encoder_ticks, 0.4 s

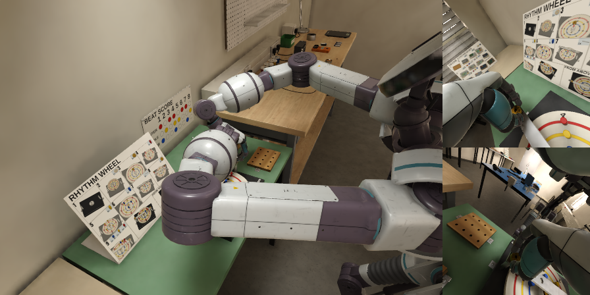R joints 118 31 -104 83 119 -105 -135, 681 -153 137, -1 -1 -100, -99 -12 1, 16, tips 22 41 151, 33 78 153, 8 78 153. L joints 125 32 -111 110 73 -104 151, 680 142 137, 0 0 -100, -28 -96 0, 18, tips 22 -40 152, 34 -77 155, 9 -80 154. Torso joints 445. Base. Camera 246 748 923, 39 -70 -60, -89 -46 -4
3396,2404,866,2994,3403,857,511,16,22,41,151,33,78,153,8,78,153,3469,2412,783,3298,2875,863,3762,18,22,-40,152,34,-77,155,9,-80,154,445,0,0,2048

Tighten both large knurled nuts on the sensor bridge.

3377,2471,891,3006,3482,1001,779,1,25,66,143,32,65,149,9,66,149,3505,2478,732,3395,2711,1019,3489,1,24,-60,146,32,-66,150,8,-68,149,447,0,0,2048
